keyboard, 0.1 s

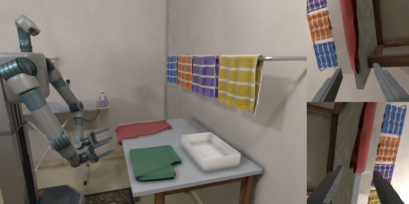R -318 643 1250, 92 -33 23, -32 -94 -8, 69. L -374 637 1466, 93 -28 23, 28 96 7, 71. Base. Camera 1392, 0 24 97, 100 0 0

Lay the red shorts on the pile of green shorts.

R> d1 f2 l2 L> f3 l2
